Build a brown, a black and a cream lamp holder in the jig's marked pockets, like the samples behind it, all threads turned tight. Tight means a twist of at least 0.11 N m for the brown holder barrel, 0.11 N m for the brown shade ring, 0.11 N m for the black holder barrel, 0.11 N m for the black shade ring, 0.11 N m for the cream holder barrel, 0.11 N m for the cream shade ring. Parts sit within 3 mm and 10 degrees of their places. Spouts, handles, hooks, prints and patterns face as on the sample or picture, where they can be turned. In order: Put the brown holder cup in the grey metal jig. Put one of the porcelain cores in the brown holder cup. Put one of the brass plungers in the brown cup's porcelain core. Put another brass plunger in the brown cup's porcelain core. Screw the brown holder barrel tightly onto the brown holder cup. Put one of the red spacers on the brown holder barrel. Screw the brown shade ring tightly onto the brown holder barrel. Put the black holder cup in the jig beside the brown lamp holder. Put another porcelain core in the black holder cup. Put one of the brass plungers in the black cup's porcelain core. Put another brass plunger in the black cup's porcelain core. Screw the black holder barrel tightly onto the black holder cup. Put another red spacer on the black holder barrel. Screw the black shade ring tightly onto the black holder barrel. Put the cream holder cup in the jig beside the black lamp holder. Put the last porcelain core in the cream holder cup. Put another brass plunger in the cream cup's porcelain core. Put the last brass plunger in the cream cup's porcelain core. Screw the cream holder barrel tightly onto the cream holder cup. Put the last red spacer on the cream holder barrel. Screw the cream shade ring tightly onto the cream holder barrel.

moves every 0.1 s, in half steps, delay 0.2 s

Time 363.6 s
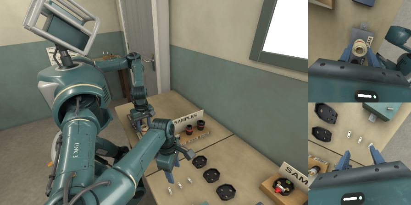C532 R506630338515599493458500409060e459564278 L476632406500600498409499460043e463559478

L500500500500500500510
L500500500500500500509
hold
hold
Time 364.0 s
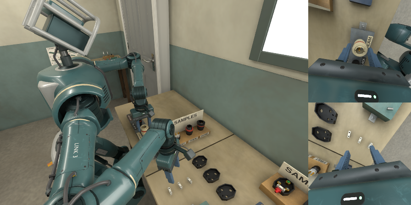C532 R506630338515599493458500409060e459564278 L476632406500600498408499461053e463559478

L500500500500498500500
L500500500500464500500
L500500500500420500500
L500500500500400500500
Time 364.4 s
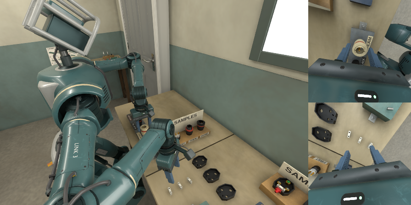C532 R506630338515599493458500409060e459564278 L476632406500600498410499457052e463559478

L500500500500396500500
L500500500500394500500e500492496
L500500500500392500500
L500498500500392500500
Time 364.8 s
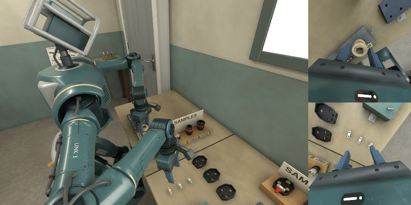C532 R506630338515599493458500409060e459564278 L476632406500600498463499407052e463559478

L500498500500394500500
L500500500500394500500
L500502500499394502500
L500500500499394502500
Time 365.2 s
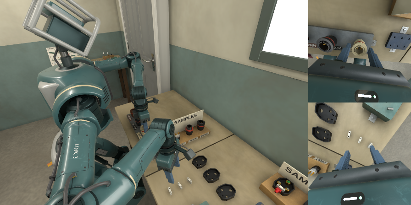C532 R506630338515599493458500409060e459565278 L476631406500600499543499410052e463558478

L500500500500394500500
L500500500500394500500
L500500500500394500500
L500500500500394500500
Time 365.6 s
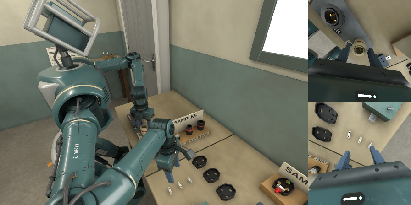C532 R506630338515599493458500409060e459565278 L476632406500600498595500469052e463558478

L500500500500392500500
L500500500500394500500
L500500500500394500500
L500500500500394500500
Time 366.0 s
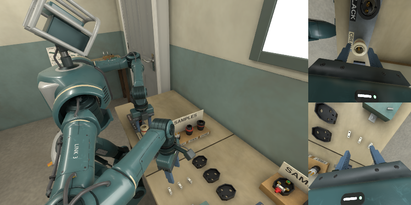C532 R506630338515599493458500409060e459565278 L476631405500600498588501548052e463558478

L500500500500394500500
L500500500499394502500
L500500500499394502500
L500500500502394501500
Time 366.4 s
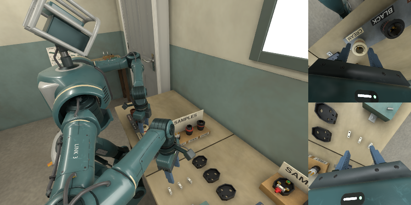C532 R506630338515599493458500409060e459565278 L476631406501600498526502597052e463558478

L500500500502394501500
L500500500500392500500
L500500500500394500500
L500500500500394500500
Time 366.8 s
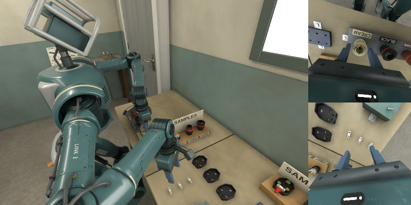C532 R506630338515599493458500409060e459565278 L476631406500600498448501585052e463558478

L500500500500396500500
L500500500500430500500
L500500500500474500500
hold
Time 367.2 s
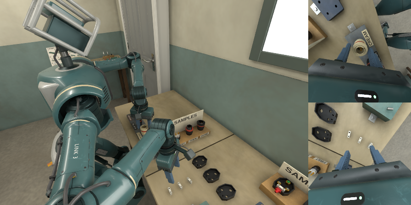C532 R506630338515599493458500409060e459565278 L476631406500600498403501525052e463558478

L500500500500500500486
hold
hold
hold
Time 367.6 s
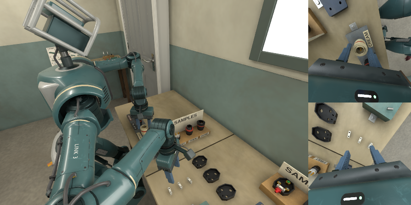C532 R506630338515599493458500409060e459565278 L476631406500600498402501519044e463558478

L500500500500504500500
L500500500500536500500
L500500500500578500500
L500500500500602500500e500496500
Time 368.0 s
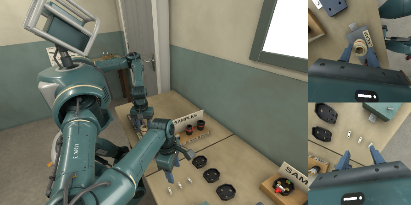C532 R506630338515599493458500409060e459565278 L476631406500600498403501524043e463558478

L500502500500606500500
L500502500500606500500
L500502500500606500500
L500502500500608500500
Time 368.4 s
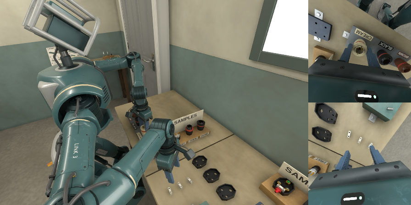C532 R506630338515599493458500409060e459565278 L476631405500600498446502584043e463558478

L502502501501608498500
L502502501501606498500
L502502501500606500500
L502502501500606500500
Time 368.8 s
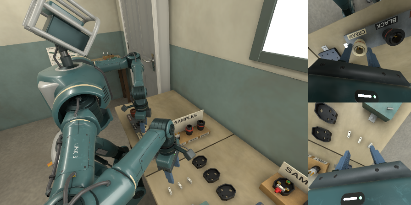C532 R506630338515599493458500409060e459565278 L476632405500600498524502597043e463559478

L502502501500606500500
L502502501501606498500e500494500
L502502501499606497500
L502500501499606497500
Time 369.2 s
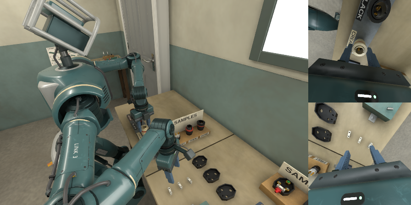C532 R506630338515599493458500409060e459565278 L475632405499600498587502549043e463559478

L502500501501606498500
L502500501501608498500
L502500501500608500500
L502500501500606500500
